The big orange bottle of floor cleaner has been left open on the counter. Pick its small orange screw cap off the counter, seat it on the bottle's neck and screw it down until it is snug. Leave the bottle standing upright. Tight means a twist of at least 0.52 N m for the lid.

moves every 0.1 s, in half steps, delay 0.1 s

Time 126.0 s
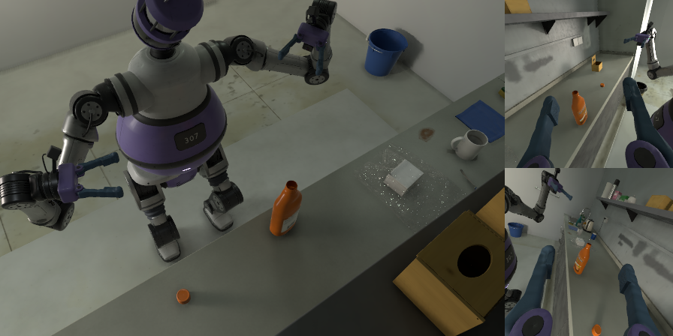C555 R433692379595507529530486406100e365762390 L544678464462519409408485535100e575743538

hold
R503504497497504503500 L504510495508500503500
R505512493493510508500 L509524486518498509500
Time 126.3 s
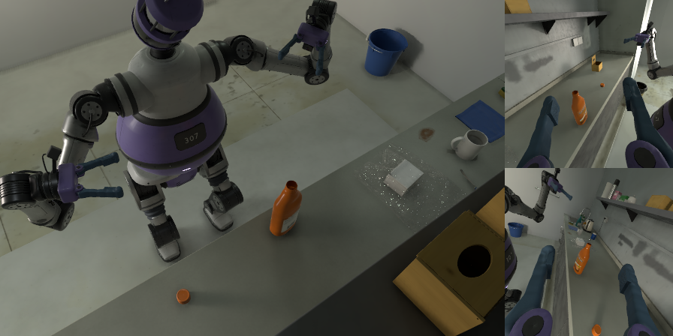C555 R434692378596508528529486405100e365762390 L545679464462521410408484535100e575743539

R509520488489516513500 L512540479529496515500
R512526485486520516500 L517552472536494519500
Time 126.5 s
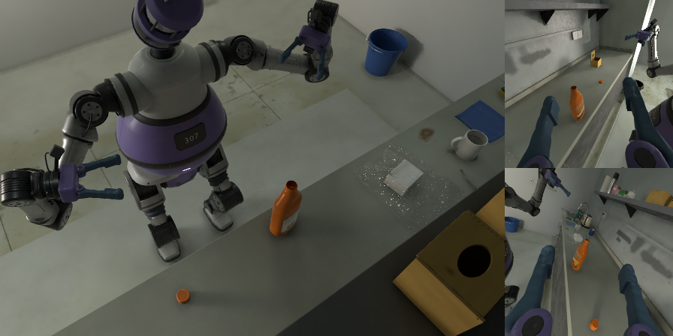C555 R434694378596512524526484405100e364761390 L545682462462526411408478533100e575742540

R514534479482522519500 L521564465542490524500
R518540475481526523500 L523574459547486528500
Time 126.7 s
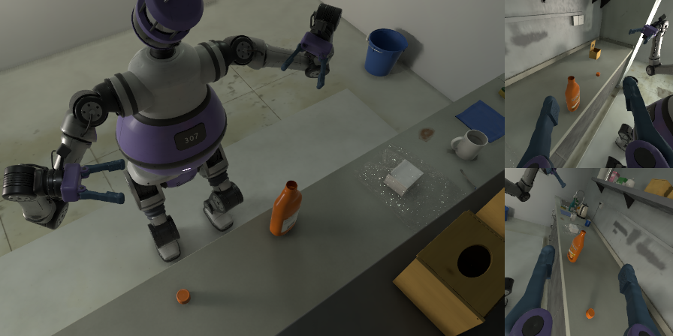C555 R436698375597522513517478404100e360760390 L548690457462539416410463523100e575737544

R519544471482528525500 L524578458548480532500
R520546469482528527500 L525580456547476534500e507464511
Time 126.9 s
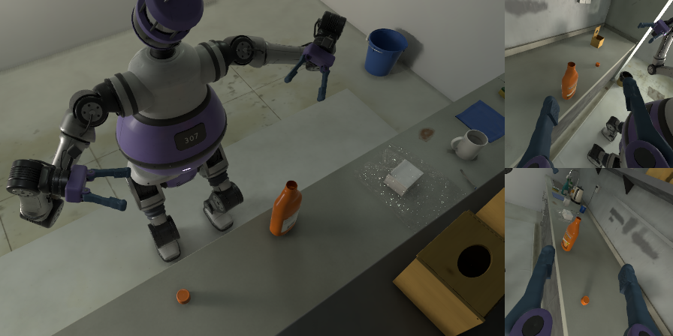C555 R438703372595532501510473404100e356757391 L550699453462549422414449509100e576732548

R523546461483528530500 L523578453545474535500e510478491
R526548452485528531466 L521578452543470535500e511494470
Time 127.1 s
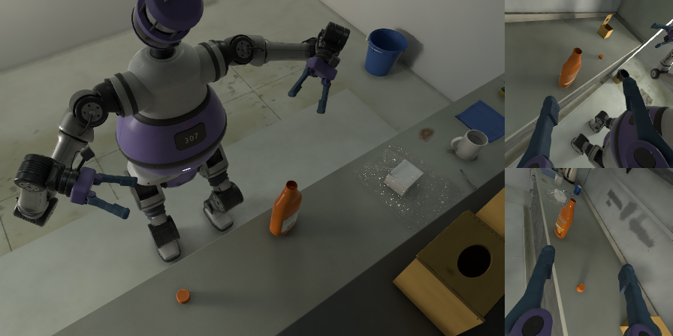C555 R441708368590542488503468405100e353754390 L553707447462558428422438491100e577730547

R529552449485526531500 L521576454540466536500
R533560450486526533500 L519574454536464536500
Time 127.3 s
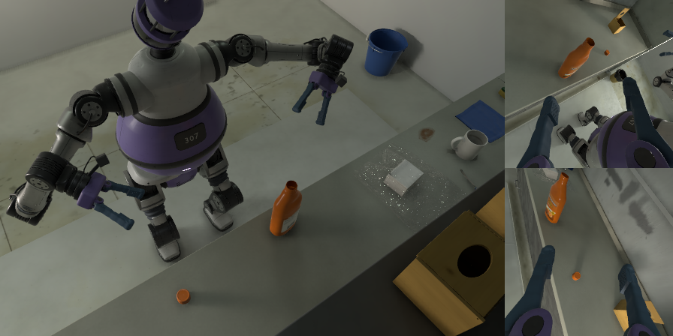C555 R444714362583551477498462407090e352749388 L555716442463564433433431471100e578730542

R532568458488524534500e515472476 L516570455533464538500
R531576467490522535500e532486476 L514566456532462539500
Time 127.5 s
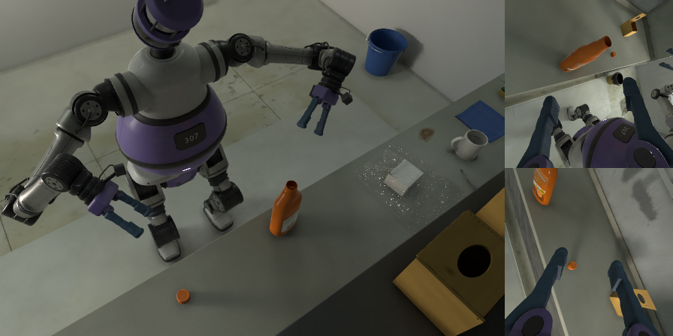C555 R447721357573560467495458410066e353746385 L557724437462567436449428454100e578733538

R534582464493520538500e549494471 L511564459531460539500
R538584454495516538500e564500470 L508560460529460538500
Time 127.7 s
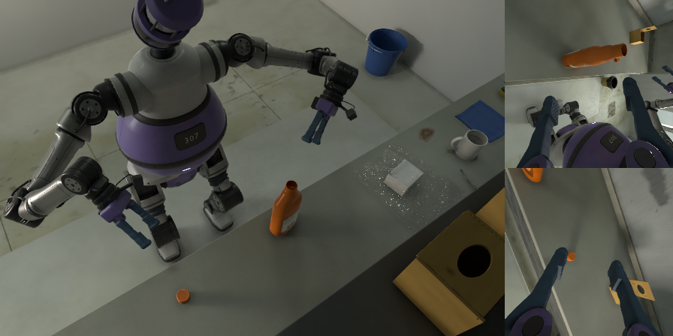C555 R451730353561569460494454411066e358745382 L558731433461569439468428438100e578735535

R541584451499512538500 L508556460529460538500
R540586453505506540500 L505552462526460539500
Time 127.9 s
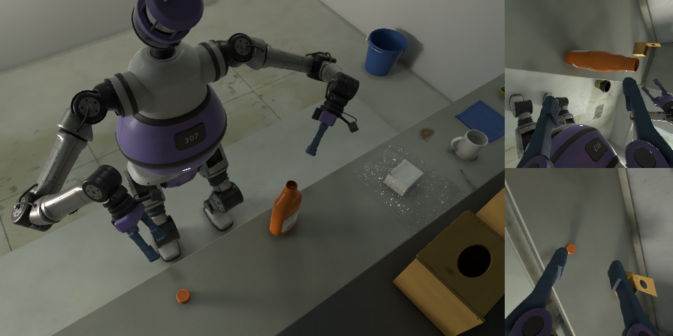C555 R455740347548577457497453412066e365746379 L559738428460570441489433427100e578737531

R537586456509500539500 L502548465526460539500
R533584461514494539500 L499546468528460540500
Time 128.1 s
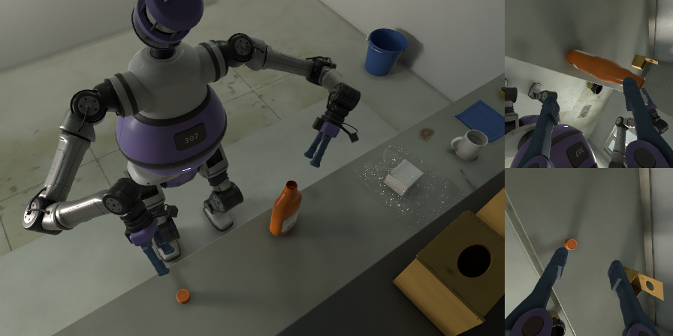C555 R459749342536584460503456410066e373746377 L559743424458570442510441420100e578739528

R526580469519488537500 L496540469526460539500
R522572476522484533500 L494536470526460539500
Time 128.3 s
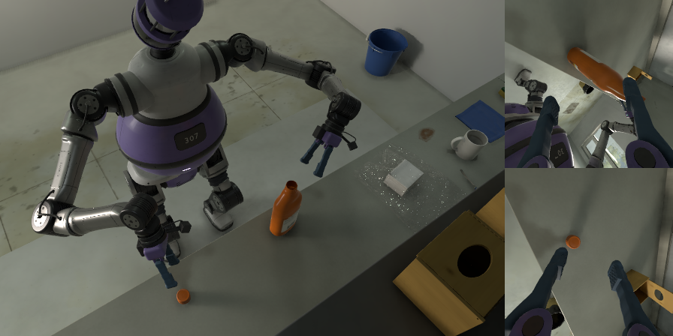C555 R462758338525591467513464408066e380745375 L559748421456570443531452418100e577741525

R516562485523482530500 L491532473528460540500
R512554491527482527500 L490526475527462537500
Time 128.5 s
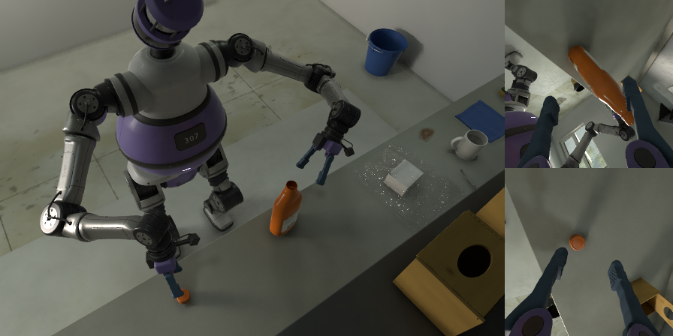C555 R464764337518595475520472406066e383745374 L558751418455569444545463419100e577742524

R508546496526482522500e541482492 L490522480524466532500
R503536499521484518500e533478491 L492516482521472529500
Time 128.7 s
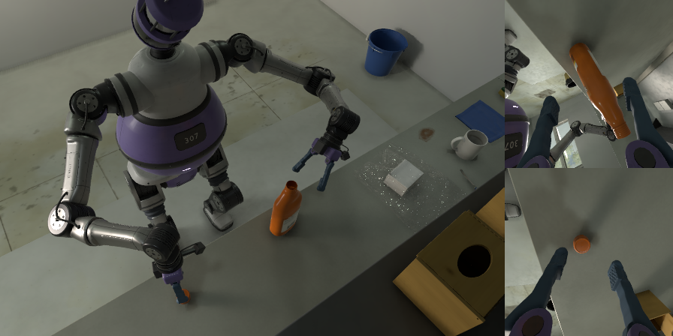C555 R465770336510599486529484406066e389744373 L557753416453569445560479423100e576744522

R500526500519488513500e525484494 L491512488517478523500
R499518502514492509500e518488496 L493508491513482517500
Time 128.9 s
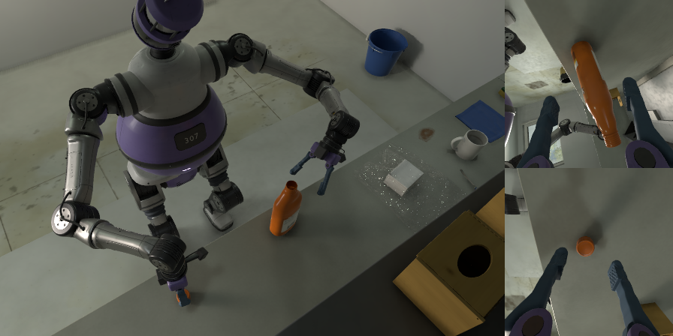C555 R465773336504600494535494407066e393741372 L556755414451568445569492428100e576744520

R499510502509494505500e511492498 L494504494507488511500
Re505494498
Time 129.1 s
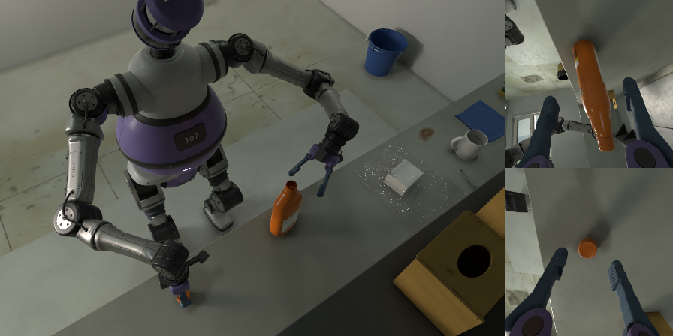C555 R465775336500600500538500408066e396739372 L555756413451567445574500433100e576745519

L500500500500500500500
hold
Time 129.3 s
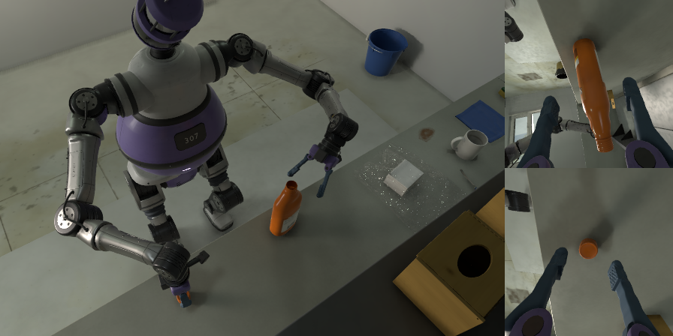C555 R465775336500600500539500408066e396739372 L555756413451567445574500433100e576745519

R501500498500500500490
R501508498 L493504491
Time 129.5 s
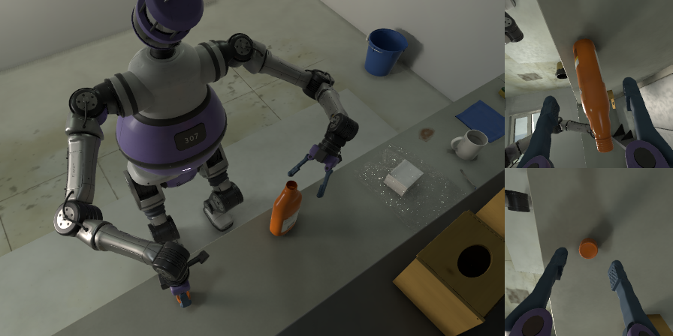C555 R465775336500600500539500408066e396739372 L555756413451567445574500433100e576745519

R500522500 L479512475499500502500
R500536500 L467520462497500503500
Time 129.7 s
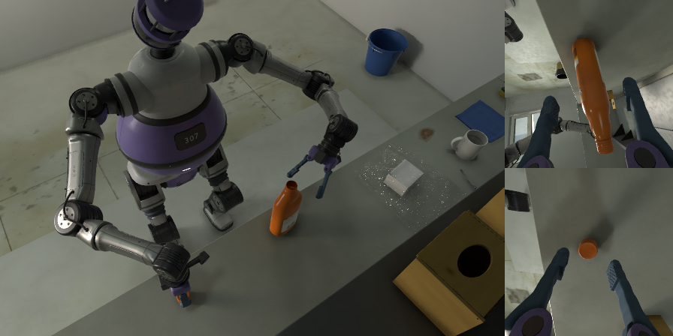C555 R465777336500600500539500408056e396740372 L553757410450567445574500433100e575746516

R498544499 L458524453497500503500
R500542500 L456526450497500503500
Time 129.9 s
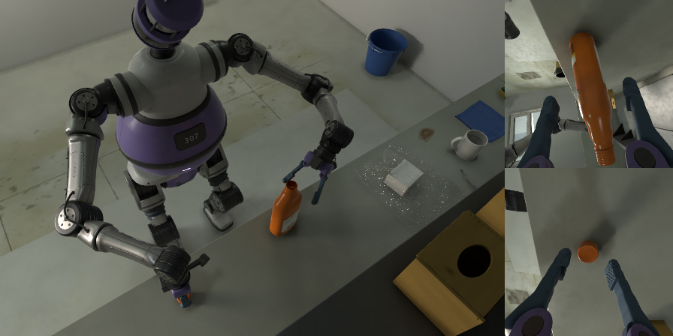C555 R465781336500600500539500408056e395741372 L550759407450566444574500433100e574747515

R500540500497500501500 L458526451
R500534500 L464522457
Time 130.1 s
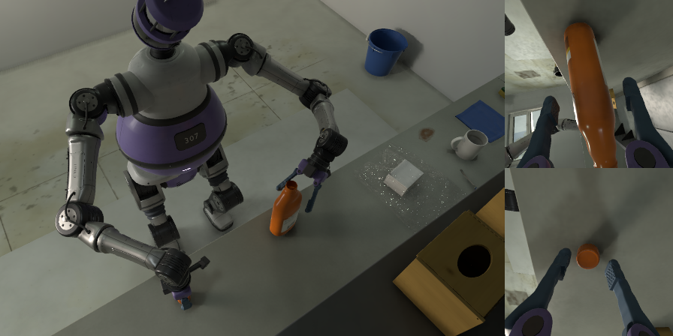C555 R465787336500600500539500408056e395743373 L544763400449565444574500433100e572751508

R500524500 L471516468
R500514500 L483510481
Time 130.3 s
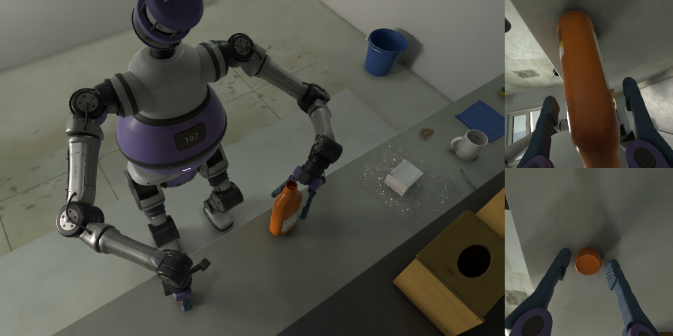C555 R465789336500600499539500408056e395744374 L541764397449565444574500433100e571751506

hold
hold
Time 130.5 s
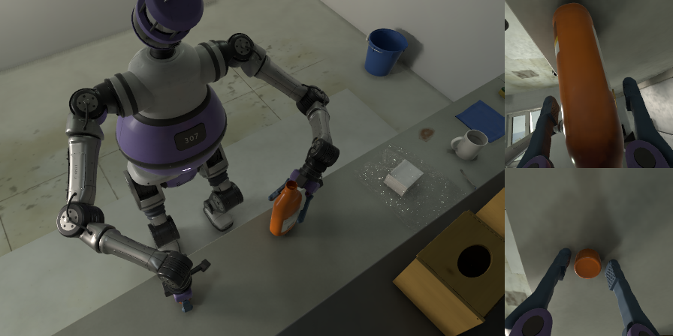C555 R465790336500600499539500408056e395744374 L539765395449565444574500433100e570752503

R500500500500500500480 L500500500499500502460
L500500500499500502460
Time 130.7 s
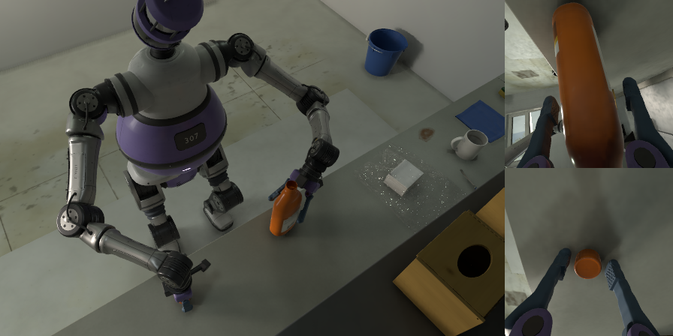C555 R465790336500600499539500408056e395744374 L540765395449565444574500433100e570752503

R500500500 L500500500500500500460
L500500500500500500460
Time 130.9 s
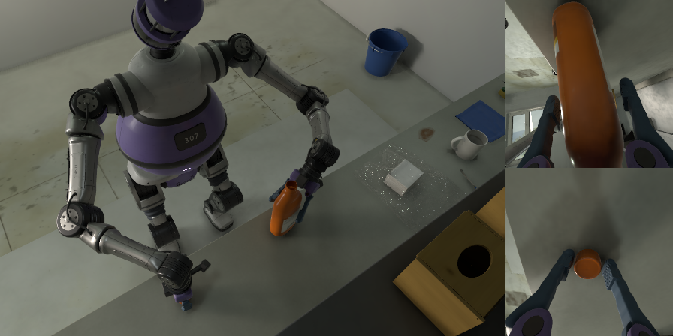C555 R465790336500600499539500408039e395744374 L540765395449564444574501433068e570752503

L500500500500500500460
L500500500500500500490
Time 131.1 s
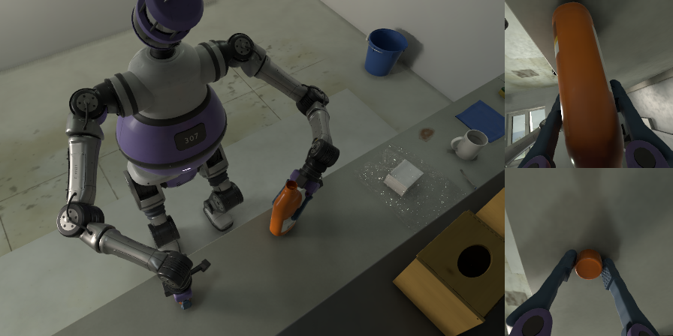C555 R465790336500600499539500408039e395744374 L539765395448564444574501433061e570752503

L500500500500500500490
L500500500500500500490
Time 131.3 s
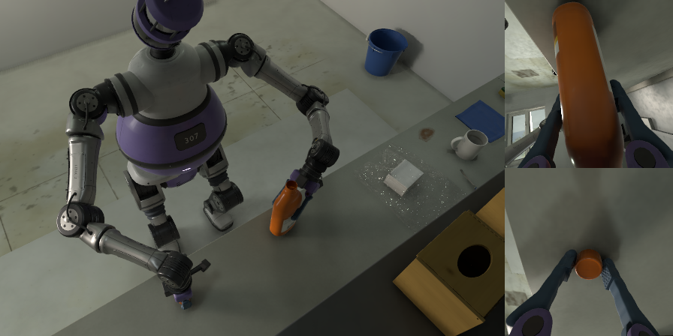C555 R465790336500600499539500408039e395744374 L539765395448564444574501433060e570752503

hold
hold
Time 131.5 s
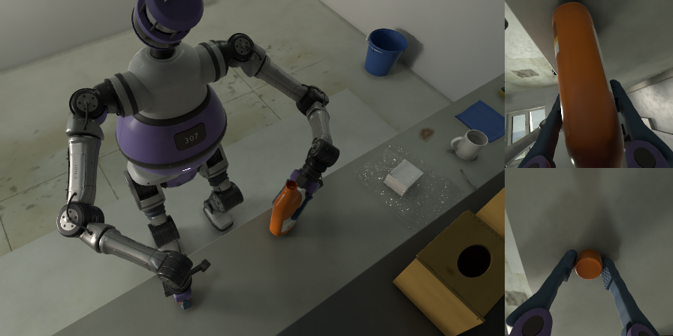C555 R465790336500600499539500408039e395744374 L539765395448564444574501433060e570752503

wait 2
R502480501500498500500 L500496500
R503458503500492500500 L500494500
